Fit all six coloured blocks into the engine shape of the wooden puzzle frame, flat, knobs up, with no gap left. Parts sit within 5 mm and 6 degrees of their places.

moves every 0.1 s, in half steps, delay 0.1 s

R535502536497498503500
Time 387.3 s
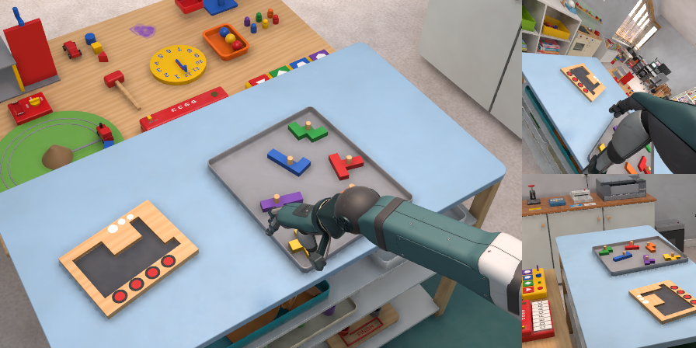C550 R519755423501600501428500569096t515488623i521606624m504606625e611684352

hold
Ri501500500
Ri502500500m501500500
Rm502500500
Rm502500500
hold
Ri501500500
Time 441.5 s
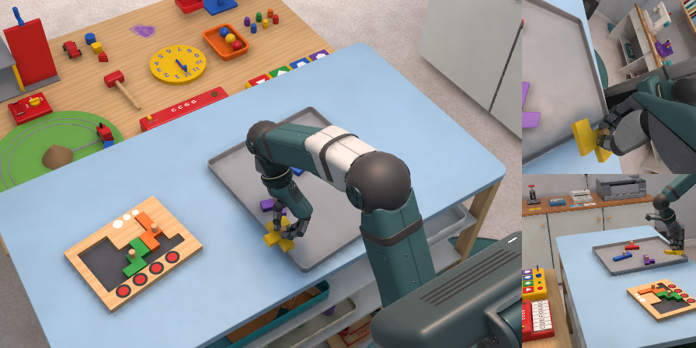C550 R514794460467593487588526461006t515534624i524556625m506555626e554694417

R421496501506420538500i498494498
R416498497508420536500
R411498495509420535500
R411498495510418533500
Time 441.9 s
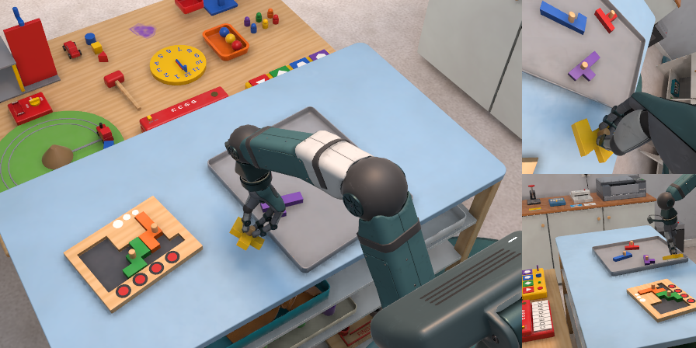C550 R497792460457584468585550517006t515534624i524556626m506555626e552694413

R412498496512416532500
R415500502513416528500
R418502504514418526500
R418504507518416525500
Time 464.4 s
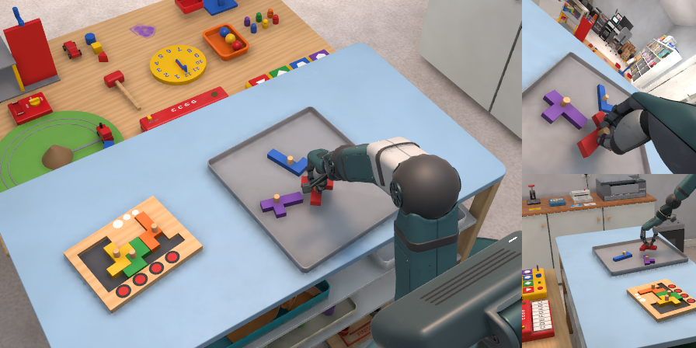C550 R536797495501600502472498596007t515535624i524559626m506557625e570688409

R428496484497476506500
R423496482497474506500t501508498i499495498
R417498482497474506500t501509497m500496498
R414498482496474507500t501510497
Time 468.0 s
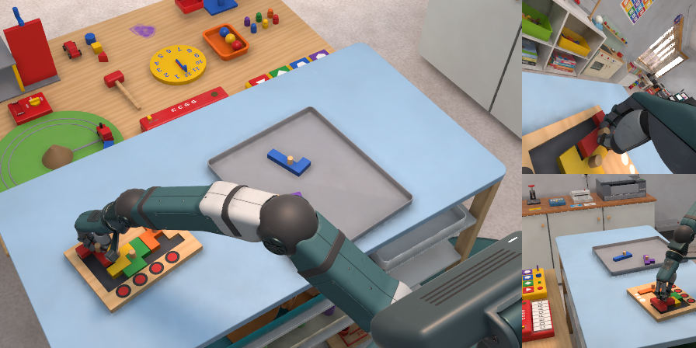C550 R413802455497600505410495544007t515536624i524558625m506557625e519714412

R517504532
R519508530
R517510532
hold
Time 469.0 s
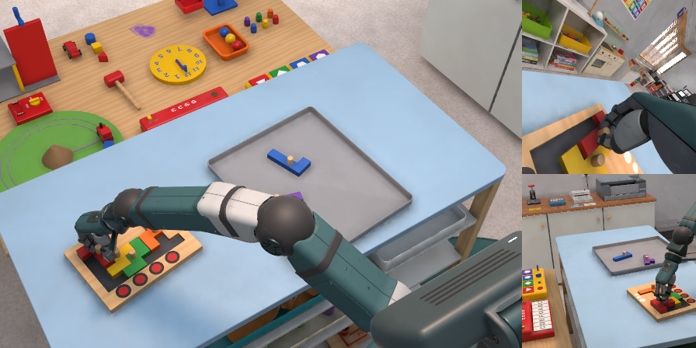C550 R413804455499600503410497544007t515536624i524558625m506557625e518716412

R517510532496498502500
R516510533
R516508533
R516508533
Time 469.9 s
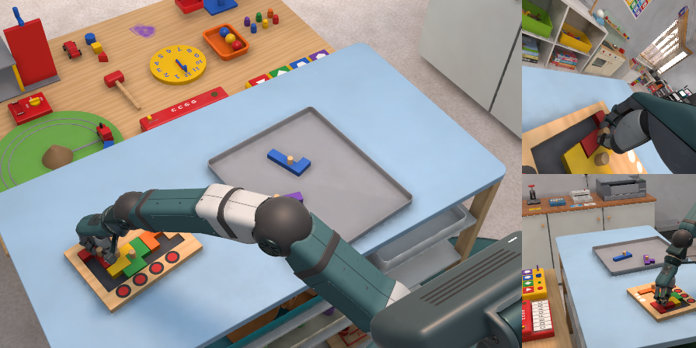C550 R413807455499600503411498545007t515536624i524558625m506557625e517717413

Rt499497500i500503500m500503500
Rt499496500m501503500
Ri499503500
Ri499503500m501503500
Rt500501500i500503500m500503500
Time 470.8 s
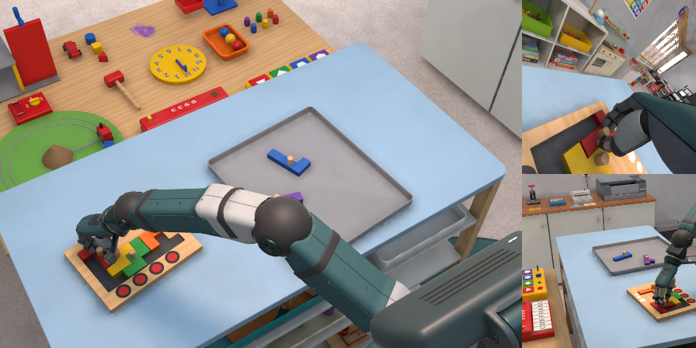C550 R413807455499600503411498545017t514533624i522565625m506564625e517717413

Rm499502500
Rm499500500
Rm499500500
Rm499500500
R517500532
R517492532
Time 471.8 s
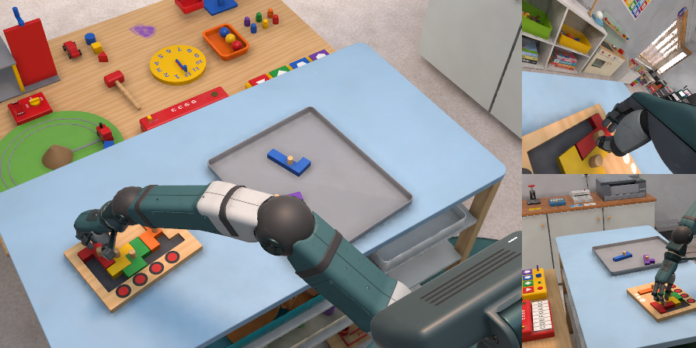C550 R413802455499600503411498545018t514533624i521566625m504566625e518716413

hold
R517500532
hold
R520500534497496500500t501491500i502504500m502504500
R535500545501492496500t501479500i502516500m502516500
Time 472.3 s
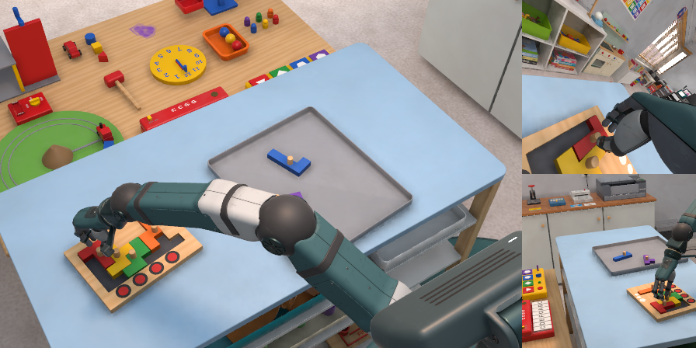C550 R413800455499600503410498544019t514532624i521566625m504566625e519715412

R553498555504488490500t501469500i502527500m502526500
R570496568505484486500t500470500i501529500m501529500
R586496577509480481500t500479500
R598492588510474477500
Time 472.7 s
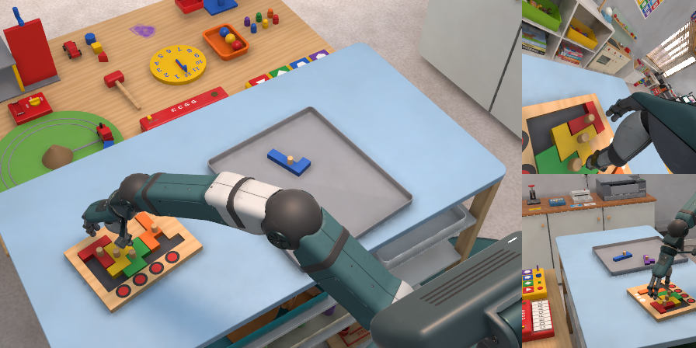C550 R422799462509599509407505537083t515499625i524597626m507596626e521713414

R610492593510472474500
R616494596507470474500
R617494597506470473500
R617494597503468473500
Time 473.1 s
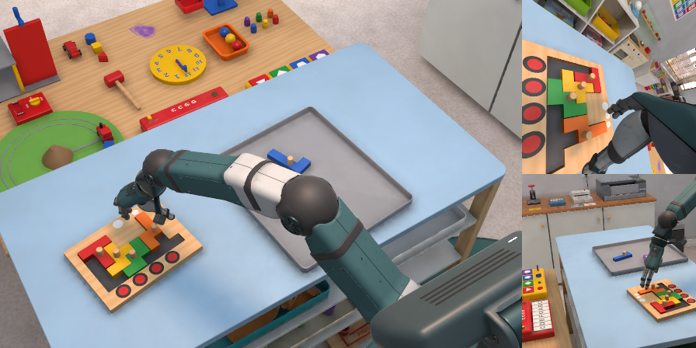C550 R442797475526594522404521520093t515493624i524601625m507601625e528710418

R617494594501468474500
R618496593500468476500
R617496591499466477500
R617494589496466478500
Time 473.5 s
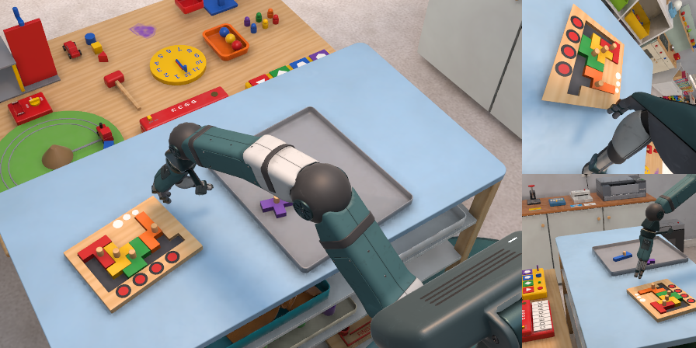C550 R463795490539586533409541500093t515493624i524601625m507601625e534709423

R617492586493466481500
R615494584492466482500
R612494585491466484500
R612496582488466484500
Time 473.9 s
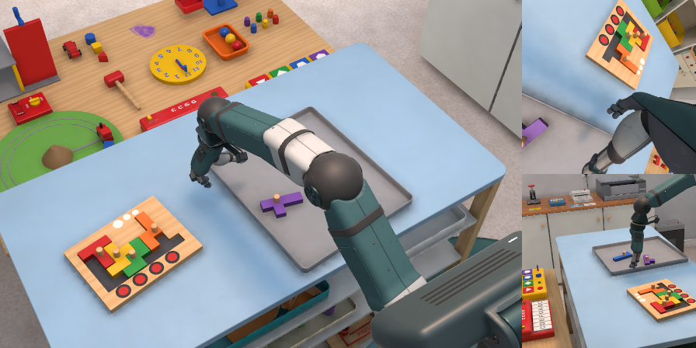C550 R484793505544579542420556477093t515493624i524601625m507601625e539710430

R609500579486466485500
R605502575485466489500
R597504571485468492500
R586506563486472495500
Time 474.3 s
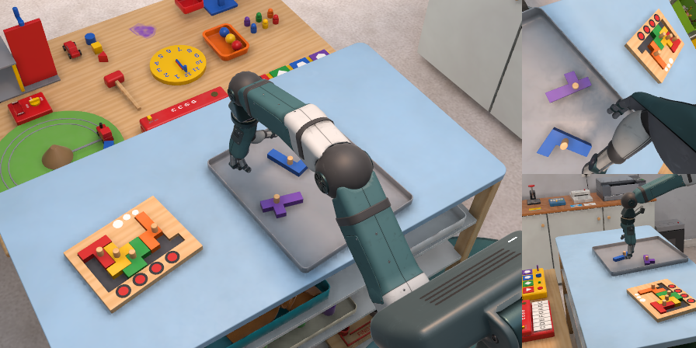C550 R505793520544577547437563455093t515493624i524601625m507601625e545715440

R571506553487476496500
R553504542490480499500
R539504532493486502500
R519504517495494503500
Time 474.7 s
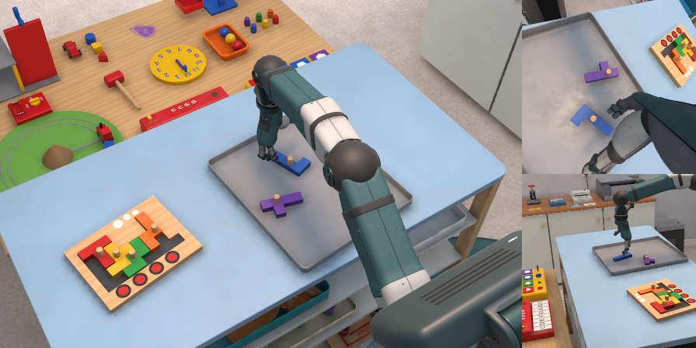C550 R518793529540578548450562440093t515493624i524601625m507601625e549722448

R506502508
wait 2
R499502504
hold
R497502506
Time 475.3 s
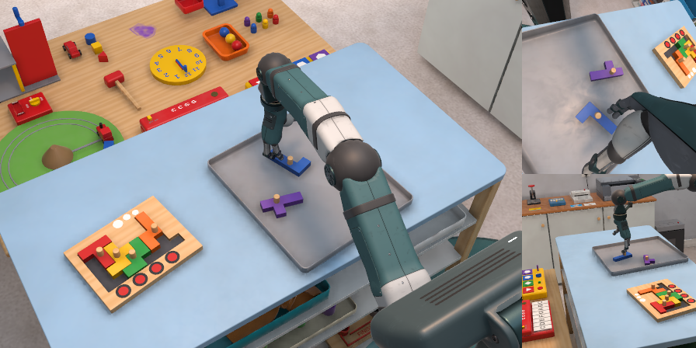C550 R520793530539578548451562439093t515493624i524601625m507601625e550723449

R497502506
hold
hold
R499524504
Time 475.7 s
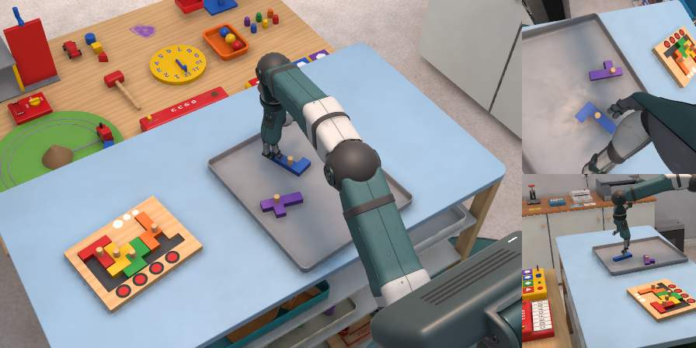C550 R520793530539578548451562439093t515493624i524601625m507601625e550724449

R499546504
R499552504
R502546504
R506528511499506504500
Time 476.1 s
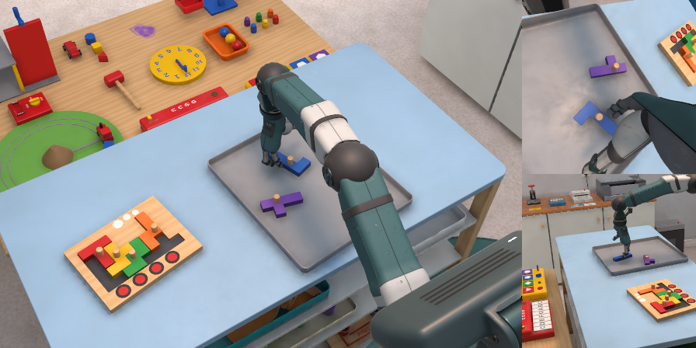C550 R520802530540578548451562439093t515493624i524601625m507601625e549725450

R514512520500516506500
R523504526502532507500
R531502528503544508500
R537502528505552510500
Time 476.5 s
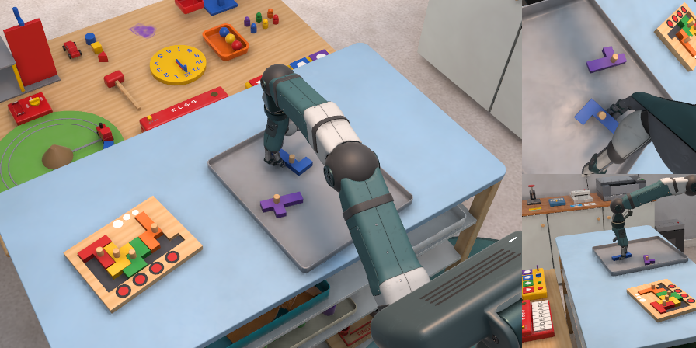C550 R524804533546578542440563450093t515493624i524601625m507601625e550728452

R541502526505556510500
R545502524503558511500
R548502521502558510500
R549504517499558510500
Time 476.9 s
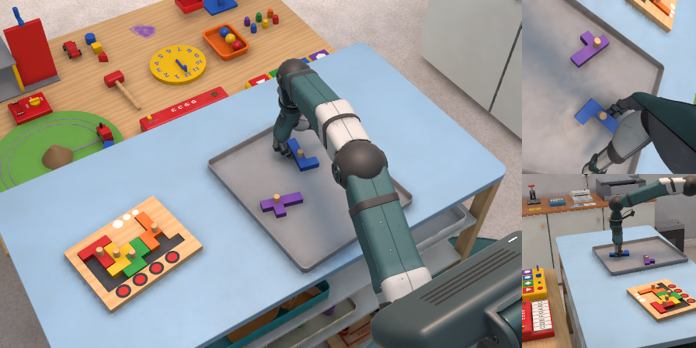C550 R532804537557578523423561483093t515493624i524601625m507601625e554730455

R547504513499556510500
R543504509498550509500
R539502505498540509500
R530502505497530506500
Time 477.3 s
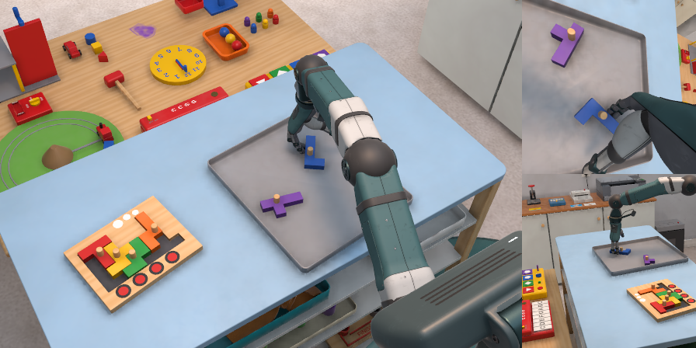C550 R541804537560580500421559515093t515493624i524601625m507601625e559731456

R519502506497520506500
R506504508
R498502509500502506500
hold
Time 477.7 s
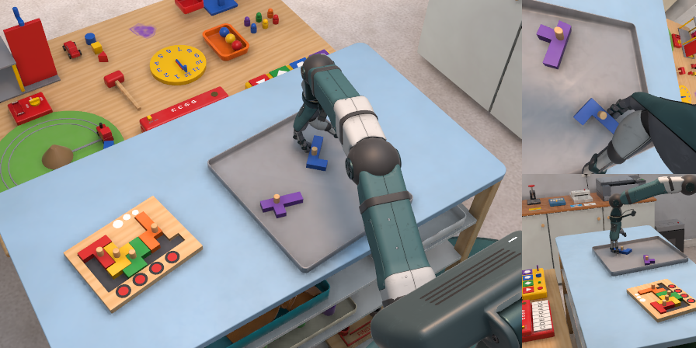C550 R543804536558581492423558525093t515493624i524601625m507601625e561731457

hold
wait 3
R506502508
R510502509
hold
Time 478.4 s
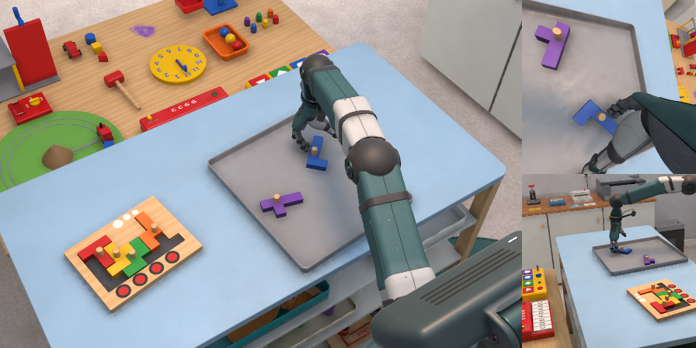C550 R543804536558581493422558525093t515493624i524601625m507601625e560730457

hold
hold
R506482508t500508500i500492500m500492500
R503462508t500512500i500488500m500488500
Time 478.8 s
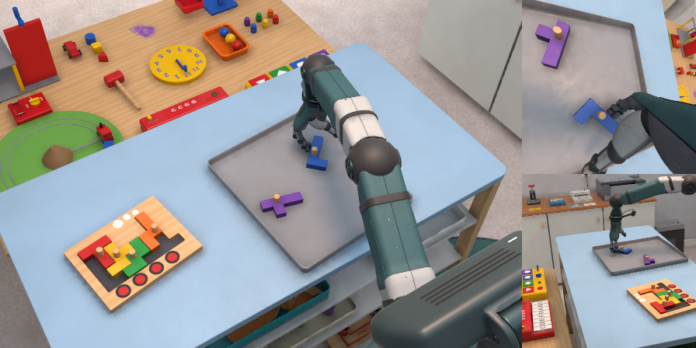C550 R543804537558581493422558525093t515493624i524601625m507601625e561730457

R505452507502508507500t500511500i500489500m500488500
R505456507508520510500t500510500i500490500m500488500
R509474505518538516500t500511500i500489500m500488500
R513496504525556523500t500511500i500489500m500488500
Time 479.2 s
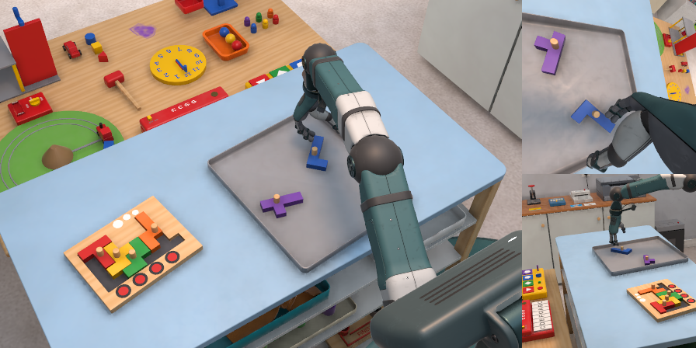C550 R543795536556582491424556532066t515506625i524587626m507586625e561726454

R517510502530564530500t500510500i500489500m500488500
R519514503530564532500t500509500i500490500m500495500
R520516502529562537500t500509500i500494500m500495500
R523518499528556538500t500501499i500498499
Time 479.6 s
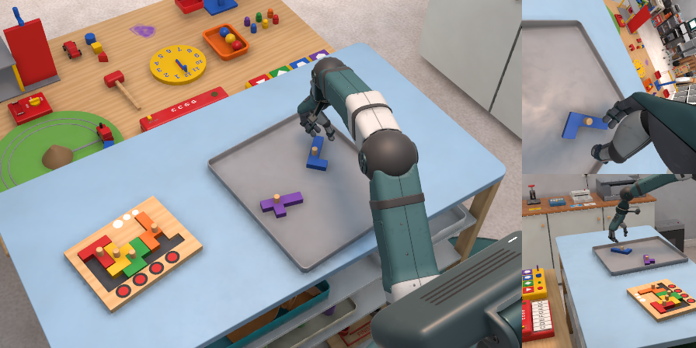C550 R541796535537592489441533574039t515519625i524572626m507572625e564712445

R525520499522548536500t500505499i500495499m499493499
R526518501519538533500t500502500i500498500m500499500
R529516504514528526500t500506499i500497500m500499499
R530512505510520522500t500501500i500501500m500501500
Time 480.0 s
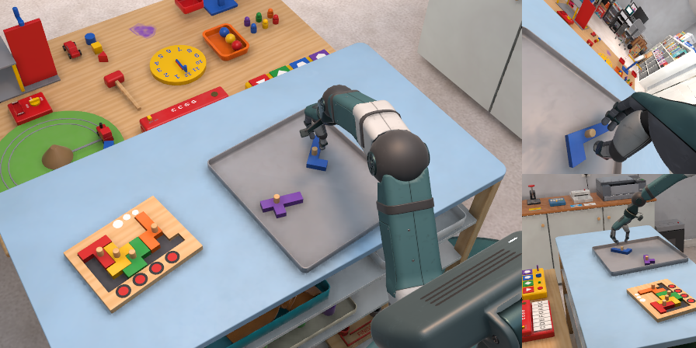C550 R539800534511599497469506595028t515524624i524567625m506567625e567705438

R532508507505510512500
hold
R532502510
hold
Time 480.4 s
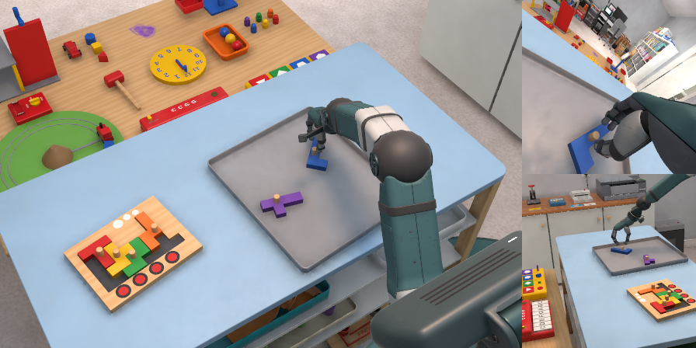C550 R539801533502600502479499598028t515526624i524568625m506568625e567704437

hold
R527506508499498504500
R523510507
R525514509
R529518510
R530522508
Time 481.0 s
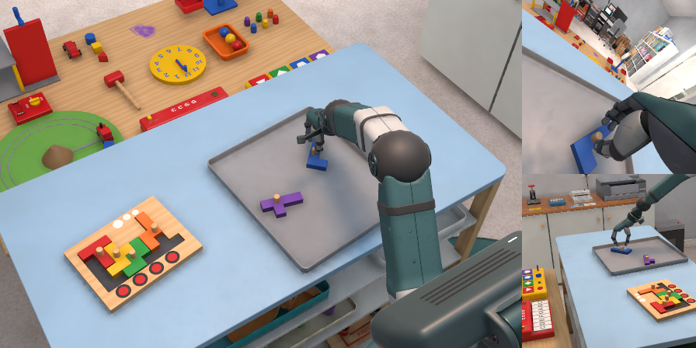C550 R538803533502600502479499598028t515526624i524568625m506568625e567704437

R530522508
hold
hold
R532502510
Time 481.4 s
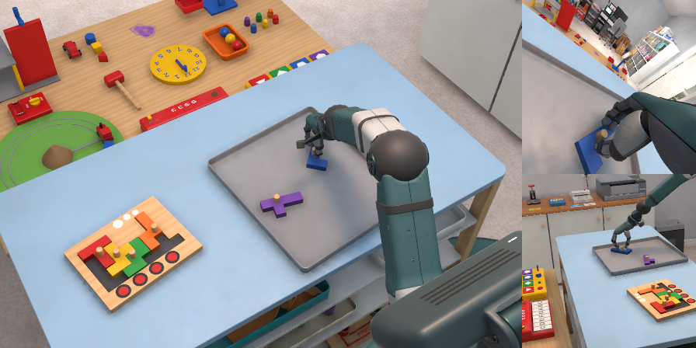C550 R538806533502600502479499598028t515526624i524568625m506568625e566706439

hold
Rt500504500i500496500m500496500
R530506508
R529508510t500504500i500496500m500496500
R529510510t500503500i500496500m500496500
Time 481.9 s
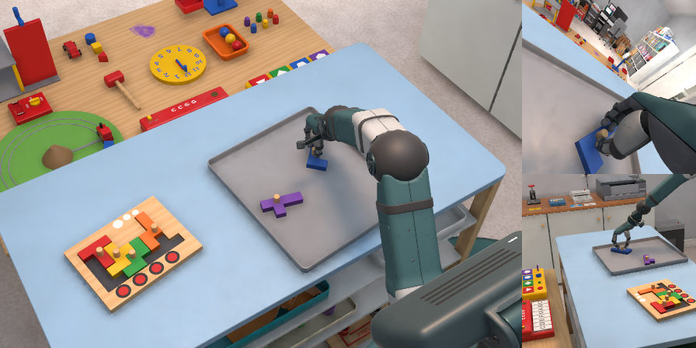C550 R538807533502600502479499598021t516529624i524565625m506565625e566706439

R532508510t500503500i500496500m500496500
Rt499503500i500496500m500496500
Rt499503500i500496500m500496500
Rt500503500i500496500m500496500
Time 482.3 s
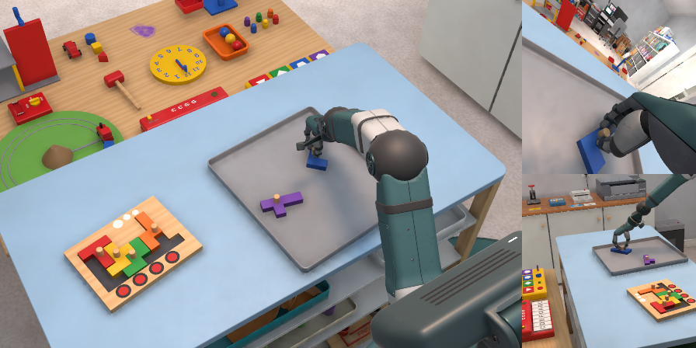C550 R538808533502600502479498598013t515532624i524560625m506560625e566706439

Rt500504500i500495500m500496500
Rt500499500i500497500m500495500
Rt500502499i499499499m500499499
Rt501507498i499498499m500499499
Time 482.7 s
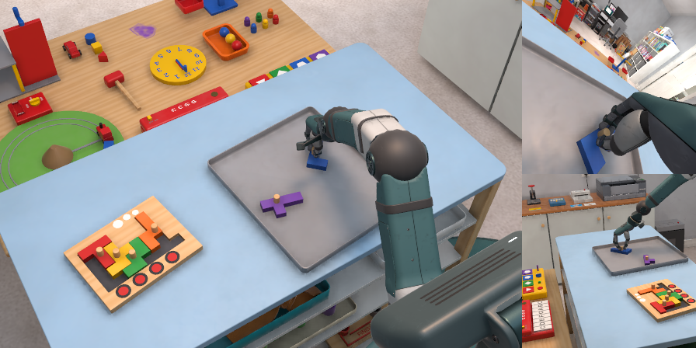C550 R538808533502600502479498598009t515532625i524557626m506556626e566706439

Rt501512497i499497499m500498498
Ri499496499m500497498
Ri499494498m500495498
hold
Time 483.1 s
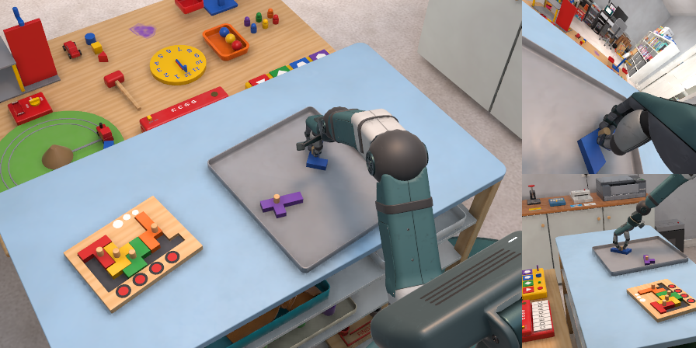C550 R538808533502600502479499598007t515535624i524558626m506557625e566706439

hold
R532478510
R529454507
R520442502500494503500
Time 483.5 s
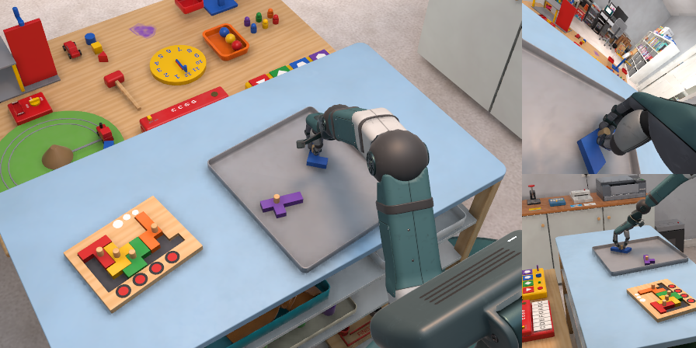C550 R538804533502600502479498598007t515535624i524557625m507557625e566706439

R505446491499492501500
R477466469499486501500
R452486449500478503500
R437496441500476503500
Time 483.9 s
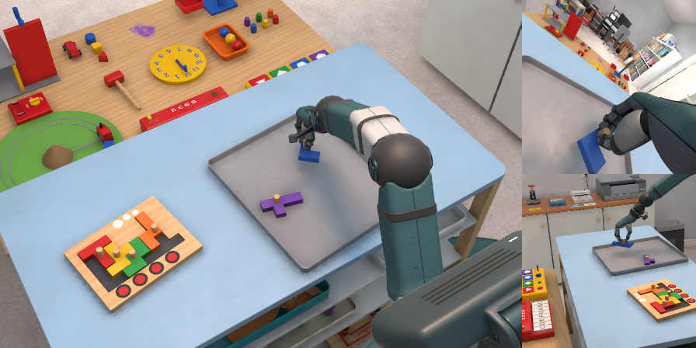C550 R529795526502600502472498596007t515535624i524557625m507557625e565700432

R433496440497474503500
R433498440497474503500
R432498441499474504500
R430498443499474504500
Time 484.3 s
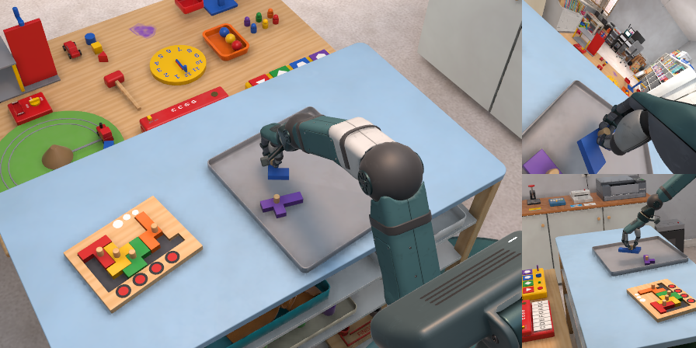C550 R508794510502600503456498590007t515535624i524557625m507557625e560696423

R430500443497474503500
R429500444496474504500
R428500446496474504500
R426500447496474504500
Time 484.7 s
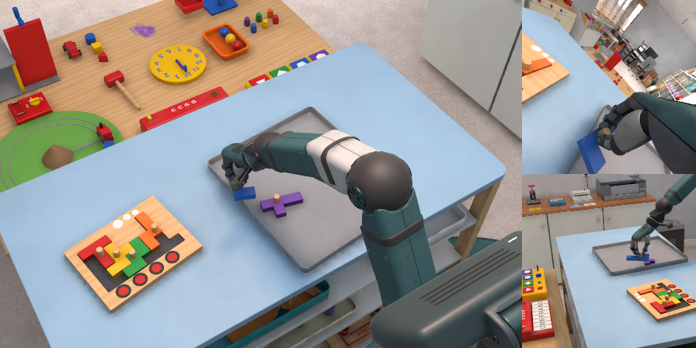C550 R487794494501600504441498580007t515535624i524557625m507557625e555694417

R425502449496474504500
R424502450496474504500
R424502450496472504500
R422502452499472504500
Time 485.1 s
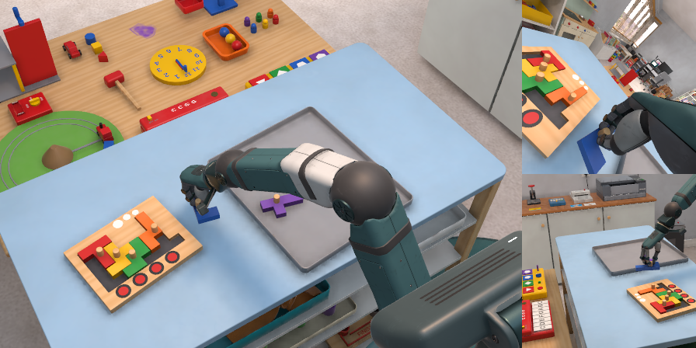C550 R465794477500600503427498569007t515535624i524557625m507557625e548695413

R421504450496474504500
R418504451496474504500
R417504452497474503500
R418502453497474503500
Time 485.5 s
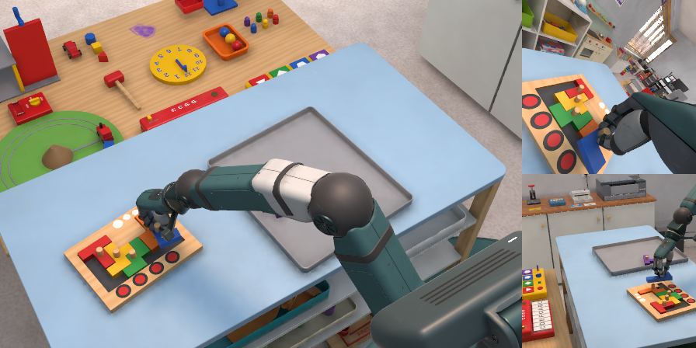C550 R444794461499600504416497555007t515535624i524557625m507557625e540698409

R420504455497476503500
R429504463497478503500
R442504475497480503500
R463508488497486503500
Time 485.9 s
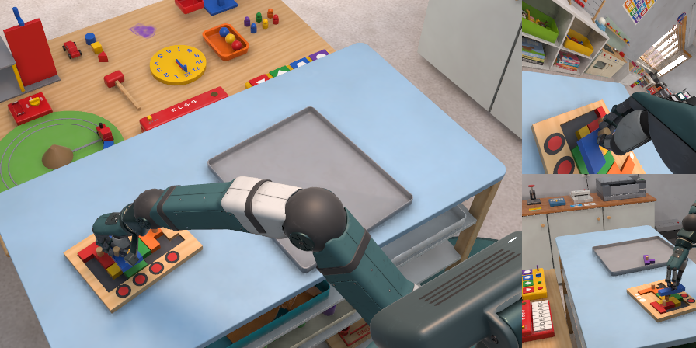C550 R424795446499600504409497541007t515535624i524557625m507557625e530703406

R480512504497490503500
R498508517
R509502526497496503500
hold
